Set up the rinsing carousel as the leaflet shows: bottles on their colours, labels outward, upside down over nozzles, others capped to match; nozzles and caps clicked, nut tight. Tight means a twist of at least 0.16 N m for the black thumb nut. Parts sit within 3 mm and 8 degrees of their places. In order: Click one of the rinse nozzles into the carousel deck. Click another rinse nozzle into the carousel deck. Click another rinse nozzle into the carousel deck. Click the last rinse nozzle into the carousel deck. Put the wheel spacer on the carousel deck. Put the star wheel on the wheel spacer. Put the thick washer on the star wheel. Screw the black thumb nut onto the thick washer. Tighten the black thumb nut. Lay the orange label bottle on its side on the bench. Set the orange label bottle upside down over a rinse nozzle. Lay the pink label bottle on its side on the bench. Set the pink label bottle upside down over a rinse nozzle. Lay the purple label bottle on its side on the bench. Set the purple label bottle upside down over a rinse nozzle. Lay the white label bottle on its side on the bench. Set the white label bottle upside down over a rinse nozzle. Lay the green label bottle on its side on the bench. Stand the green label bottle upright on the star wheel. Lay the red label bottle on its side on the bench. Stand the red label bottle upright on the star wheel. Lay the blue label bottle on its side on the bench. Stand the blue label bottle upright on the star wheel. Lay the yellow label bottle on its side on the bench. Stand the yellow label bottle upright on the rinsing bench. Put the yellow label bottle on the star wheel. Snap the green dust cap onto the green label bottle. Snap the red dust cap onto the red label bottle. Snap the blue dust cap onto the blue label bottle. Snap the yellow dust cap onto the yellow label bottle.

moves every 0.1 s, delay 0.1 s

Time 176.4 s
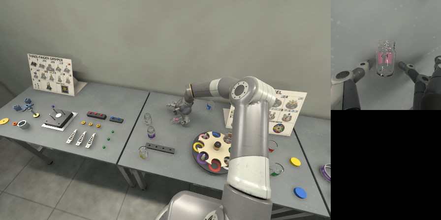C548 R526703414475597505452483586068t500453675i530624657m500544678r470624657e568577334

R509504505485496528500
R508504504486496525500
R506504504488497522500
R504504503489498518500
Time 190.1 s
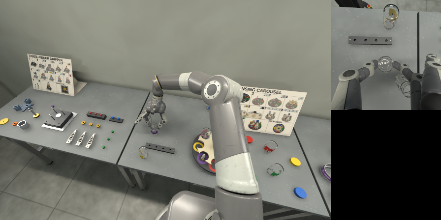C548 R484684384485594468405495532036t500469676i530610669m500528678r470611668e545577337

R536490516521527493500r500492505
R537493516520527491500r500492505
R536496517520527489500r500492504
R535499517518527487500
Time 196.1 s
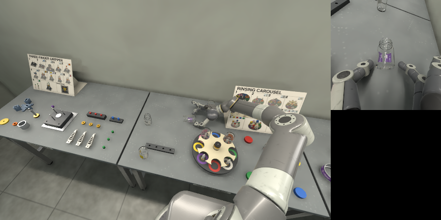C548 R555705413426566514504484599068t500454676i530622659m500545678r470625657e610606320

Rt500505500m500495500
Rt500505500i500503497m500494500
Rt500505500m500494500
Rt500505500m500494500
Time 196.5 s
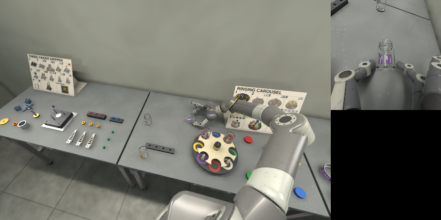C548 R553706413426566514505484599056t500459676i530621660m500538679r470625657e610606320

Rt500506500m500494500
Rt500506500m500494500
Rt500504499m500494498
Rt500511497i500501499m500481494r500497503
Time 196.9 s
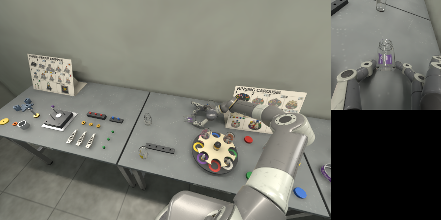C548 R553705413426566514505484599048t500464676i530621660m500534679r470625657e610606320

Rt500518494i500497503m500470489r500493506
Rt500522493i500493505m500467488r500492506
Rt500522493i500492506m500467488r500492506
R500497500500501500500i500492506r500492506
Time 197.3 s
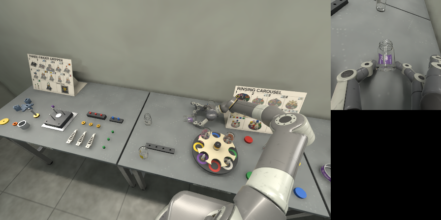C548 R553706413426566514505484599045t500465676i530616665m500533678r470618663e610606320

R500484497500504498500i500492505r500492505
R500469493500508495500i500493505r500492505
R499460488500512492500i500496503r500492505e504444475
R498459484499515490500i500495503r500492505
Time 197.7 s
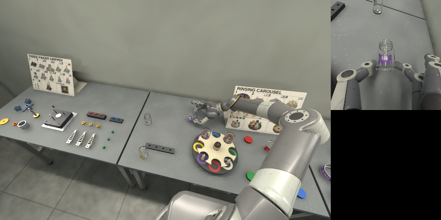C548 R554697411431570521513484598045t500465676i530607671m500533678r470608669e611596316

R498461482498515490500i500500499r500492505
R499462481498515490500r500492504e480439474
R499462482497515490500e477445473
R499460481496516491500r500495502e470447473
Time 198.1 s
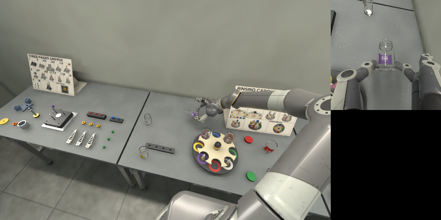C548 R554679403450580534534483592045t500465675i530601674m500533678r470599674e606568304

R498460481495517491500e462448474
R498460481494517490500e456451474
R497465481492517490500e448457478
R498472480491518490500e442464482
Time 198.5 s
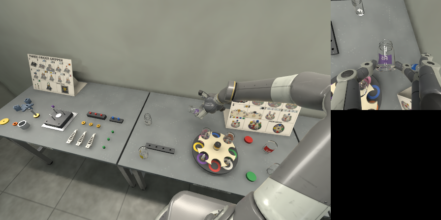C548 R554662395472588538555483582045t500465675i530601674m500533678r470596676e590545292

R497476480490519491500
R498478479489521491500
R499483476487524491500
R498488473484527490500
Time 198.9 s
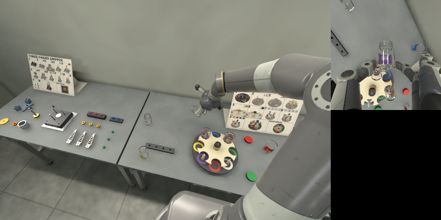C548 R553652385495596529576485563045t500465675i530601674m500533678r470596676e566531284

R499493471481530491500
R500497469479533493500
R501501468478534496500
R501503469478533499500
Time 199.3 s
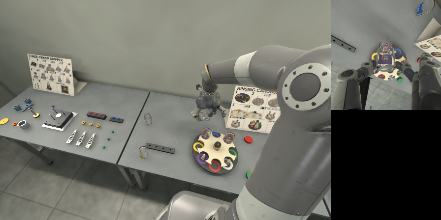C548 R554650370512599500596489525045t500465675i530601674m500533678r470596676e556530285

R502506469478533501500
R502509468478534504500e515515525
R503513467478534508500
R504515467480534510500
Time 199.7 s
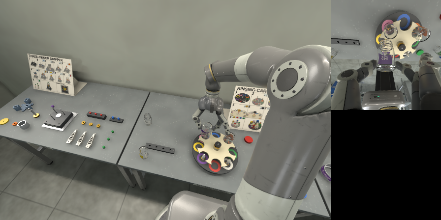C548 R554652355499594465597493476045t500465675i530601674m500533678r470596676e559535294

R504518467482534512500
R504520466484534514500
R504525473487528513500
R503530482492518509500
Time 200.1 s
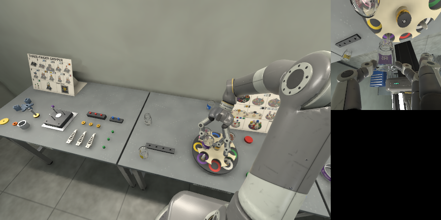C548 R555661340461580453574497433045t500465675i530601674m500533678r470596676e569540299

R501530491496509505500
R499525497
R500517499500501500500e509509507
R501509500e506504502
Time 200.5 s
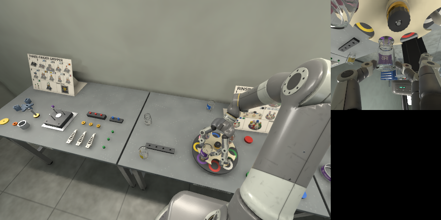C548 R555672337450574454565497424045t500465675i530601674m500533678r470596676e577546304

hold
hold
hold
hold
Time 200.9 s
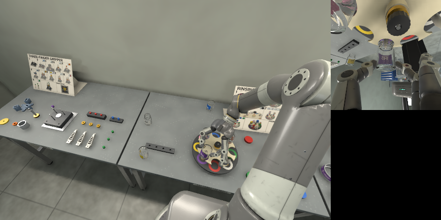C548 R555674337451574455565497424045t500465675i530601674m500533678r470596676e578547305

R500500500
R499501500
R499502500
R500504500
R501505500
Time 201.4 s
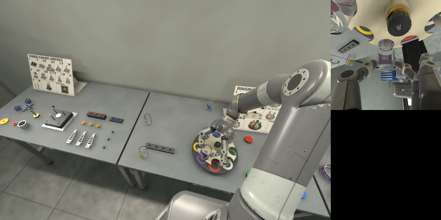C548 R555674337451574455565497424045t500465675i530601674m500533678r470596676e578547305

R500505500
R500505500
R500506500
R500506501
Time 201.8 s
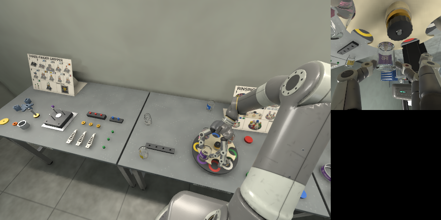C548 R555677337451574455565497424045t500465675i530601674m500533678r470596676e579549307

R500505500
R500505500
R500505500
R500505500
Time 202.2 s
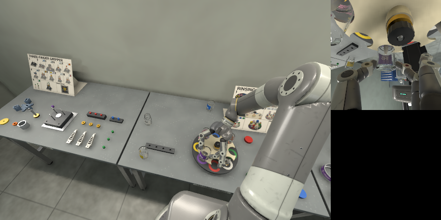C548 R555679337451574455565497424045t500465675i530601674m500533678r470596676e579550308

R500506500
R500505500
hold
hold
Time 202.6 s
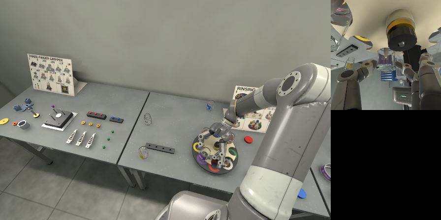C548 R555682337451574455565497424045t500465675i530601674m500533678r470596676e580552309

Rt500520494i500506497m500468489r500499501
Rt500510498i500503498m500484496r500499500
Rt500499500i500499500m500500501r500500499
Rt500498500i500497502m500501500r500501500
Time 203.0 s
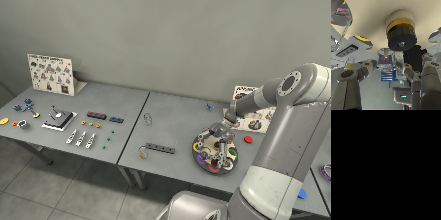C548 R555682337451574455565497424045t500465676i530604673m500533678r470595676e580552309

Rt500497500i500495503m500502500r500501500
Rt500497500i500496503m500503499
Rt500494500i500507495m500506499r500509495
R500501500i500512493r500517490
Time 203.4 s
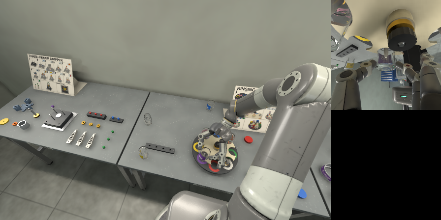C548 R555682337451574455565497424052t500462676i530600675m500536678r470596676e580552309

Ri500518488m500504500r500519488
Ri500514490r500519487
Ri500515488r500513490
R500490500500499500500i500511491
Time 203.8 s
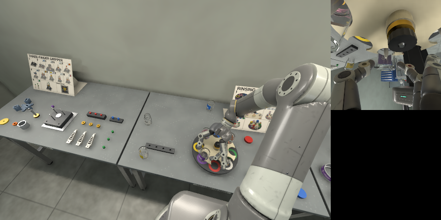C548 R555682337451574455565497424061t500457676i530613667m500541678r470618663e580552309

R500476500500497500500r500505496
R492469505501490500500i500509492
R481469514501479499500i500505496
R469478522501470499500i500504496
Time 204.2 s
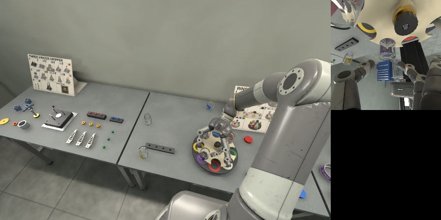C548 R553672339456575451573498432061t500457676i530622660m500541678r470625657e576548307

R462489527501464499500
R459497528502461499500i500501499
R457501528502461499500e466521530
R457501527502461500500
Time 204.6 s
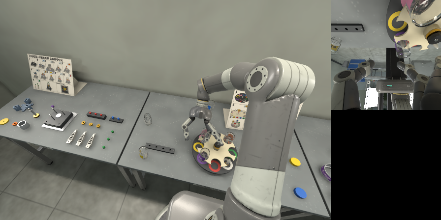C548 R538667350489577437598498480061t500457676i530625657m500541678r470625657e563551316

R458501527502461500500
R458501526503461500500
R458502525503461501500
R459502525503461501500
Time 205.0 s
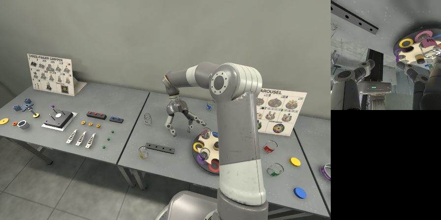C548 R520667362525579444592498538061t500457676i530624657m500541678r470625657e546560326

R459502526503461501500
R459501525502461502500
R460501524502461502500e468508498
R462501525502461502500
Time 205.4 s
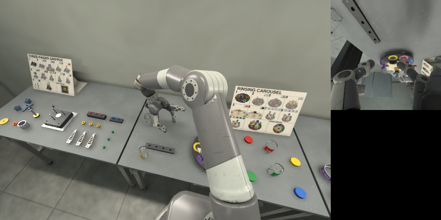C548 R503668374549581469556498583061t500457676i530624657m500541678r470625657e527565328

R462501525502461503500
R461501525501461503500
R462500525501461503500
R462501525501461503500
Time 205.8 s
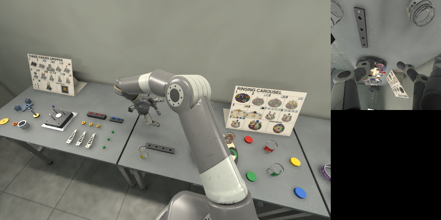C548 R486668386555584501500499600061t500457676i530624657m500541678r470625657e516567326

R463501525501461503500e498497497
R464502524500462503500e503498500
R467504524499464503500e505500502
R475508518500472503500e505502503
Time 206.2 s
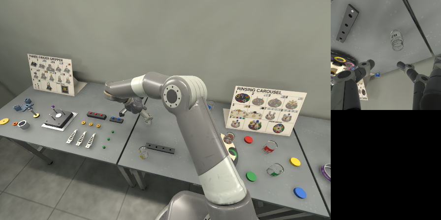C548 R470669397542586529445498584061t500457676i530624657m500541678r470625657e513567324

R485513510500484502500e504504504
R494512505500492501500
R498507503
R500502501501499501500
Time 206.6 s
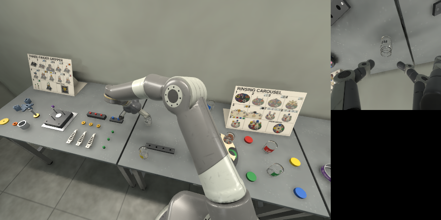C548 R464674402534587537428498570061t500457676i530624657m500541678r470625657e514569326

hold
hold
R500503500t500501500m500499500
R503517504500499500500t500505500m500495500
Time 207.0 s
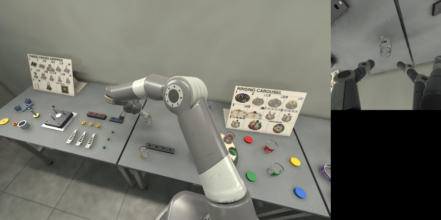C548 R464674402533587538428497569061t500457676i530624657m500541678r470625657e514569326

R507532509500498500500
R509535511t500505500m500495500
R509529510500499500500t500505500m500495500
R506519506t500505500m500495500
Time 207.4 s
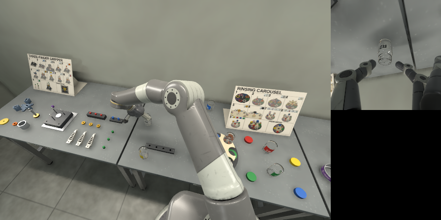C548 R467687406533587538427498568052t500461676i530624657m500536678r470625657e514575329

R504511504t500505500m500495500
R502504502t500505500m500495500
Rt500505500m500495500
Rt500505500m500495500
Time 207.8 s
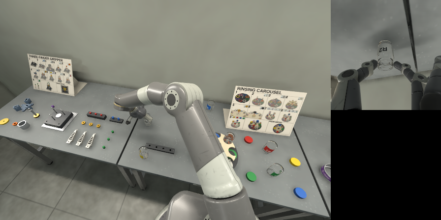C548 R468691407532587538427497568041t500467676i530624657m500531678r470625657e514579331

Rt500501500m500499500
Rt500502499i500499501m500495498r500499501
Rt500505498i500495505m500491497r500493506
Rt500507498i500493506m500488497
R501498500499500501500i500492507r500493506
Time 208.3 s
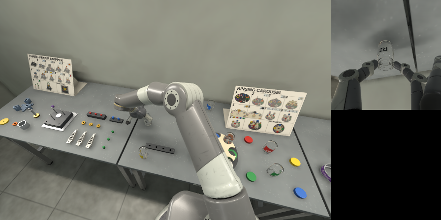C548 R468691407532587538426497568038t500468676i530624658m500529678r470623658e514578331

R506492499496500505500t500508498i500490507r500492506
R513486498492501510500i500493505m500489497r500492506
R525489495489501515500i500494504r500492506
R534497492486502519500i500492505r500492505e557483502
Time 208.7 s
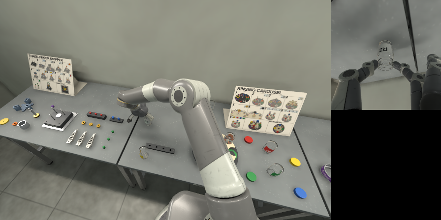C548 R471688407526591533427496568036t500469675i530611668m500528678r470614666e521575332

R538501491484503521500r500492505e557486499
R538502491484503522500e559493499
R541505491484503523500i500496502r500494503e560500500
R543506490484504524500e561507499
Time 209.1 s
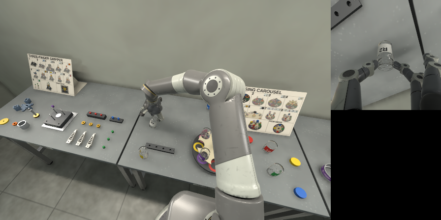C548 R486688402498599512431490572036t500469675i530604672m500528678r470605672e545569332

R546507489483505526500i500496502r500496502e564517499
R550509488482505528500i500496502r500496502e566527499
R552511487481506530500e565537498
R550513487482507530500e563549497
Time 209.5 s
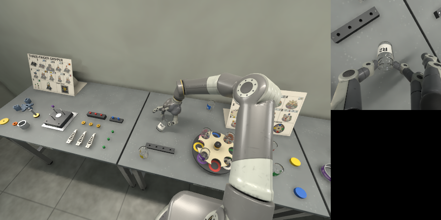C548 R505691397462592489441485579036t500469675i530600674m500528678r470600674e572575331

R537515491487506522500i500498501r500497501
R523516495491504514500
R513516499
R512518504498500502500
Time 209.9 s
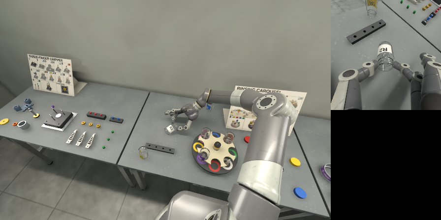C548 R520697392433571478453483587036t500469675i530598675m500528678r470596676e592593330

R512517506
R509516505
R505509503
hold
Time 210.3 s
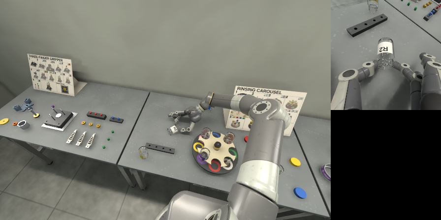C548 R525704394432569476454484587036t500469675i530597676m500528678r470595676e593601332

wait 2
Rt500504499m500494498
Rt500501500m500499500
Rt500498500m500502500
Rt500497500m500503500
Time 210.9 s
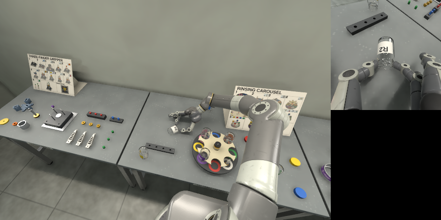C548 R525705394432569476454484587037t500469675i530597676m500529678r470595676e593601332

Rt500496500m500503500
Rt500492500i500508496m500508500r500508496
Rt500487500i500516490m500513500r500517491
Ri500516490r500517490
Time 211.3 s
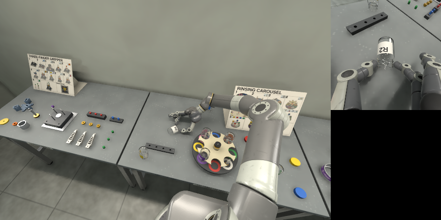C548 R525705394432569476454484587045t500465676i530598675m500533678r470596676e593601332

Ri500515490r500516489
Ri500513490r500514490
Ri500510492r500511491
Rr500507494
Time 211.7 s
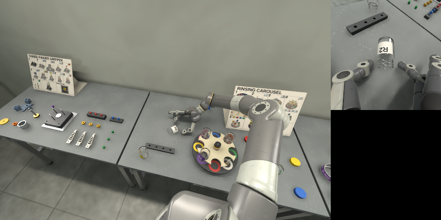C548 R525705394432569476454484587066t500454676i530619662m500544678r470617663e593601332

Ri500505496r500504497
Ri500505496
Ri500503497
hold
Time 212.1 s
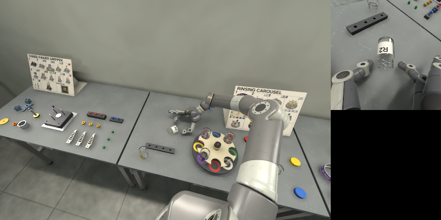C548 R525705394432569476454484587067t500454676i530624658m500544678r470625657e593601332

Ri500501499
R498499498503501495500i500503497
R493498496509502486500
R489496494513503479500e483446491
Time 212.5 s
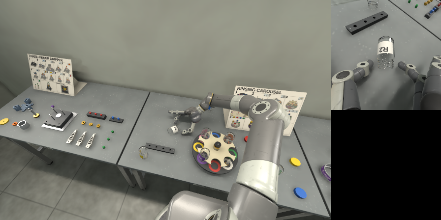C548 R525705394434572478454484587067t500454676i530622659m500544678r470625657e592599331

R487496492514503475500e469439490
R487496492514503475500
R488496493514504477500
R489498494512503480500
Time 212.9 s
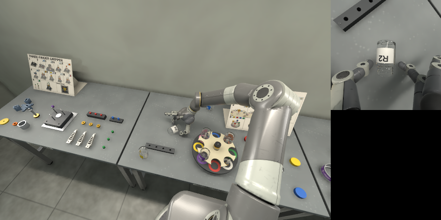C548 R520704392462592497452483586067t500454676i530622659m500544678r470625657e579574328

R491498495510503482500
R492499495509503483500e437474491
R492499495509502484500e440481490
R493499496508502485500e441487489
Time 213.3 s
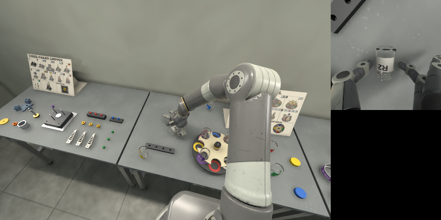C548 R517704389488598514452482586067t500454676i530622659m500544678r470625657e553559325

R493500497507502487500
R493501497507502487500e445496488
R494500497507502487500
R494500497507502488500
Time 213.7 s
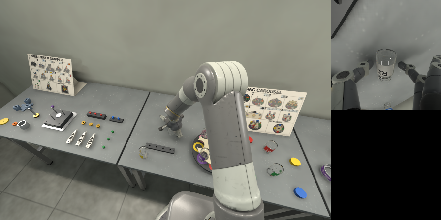C548 R514704388508597525451482585067t500454676i530622659m500544678r470625657e530555320

R494501497507502487500
R494502497507502486500
R493502497508502485500e446515482
R492502496509503483500e446520480
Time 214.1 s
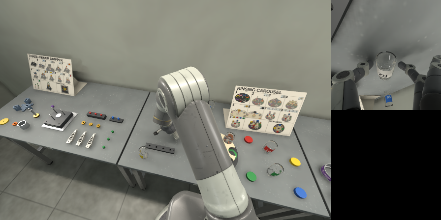C548 R512704387525591533450482585067t500454676i530622659m500544678r470625657e507557313

R492502496510503482500
R491503496510502482500
R492503497510502482500
R493502497509502484500
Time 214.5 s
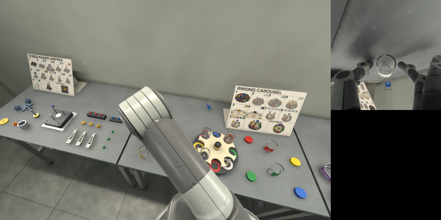C548 R509705385547577543450483585067t500454676i530622659m500544678r470625657e486567305

hold
R499500500
hold
R500501500500500499500
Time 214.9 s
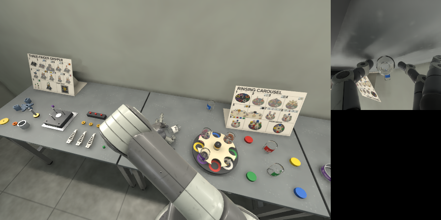C548 R507705384557566548449484584067t500454676i530622659m500544678r470625657e476575301

hold
hold
hold
Rt500502500i500503498m500498500
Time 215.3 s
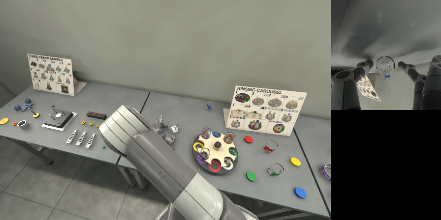C548 R507705384558566548449484584067t500454676i530622659m500544678r470625657e476575301

Rt500505500m500495500
hold
Rt500505500m500495500
Rt500505500m500495500
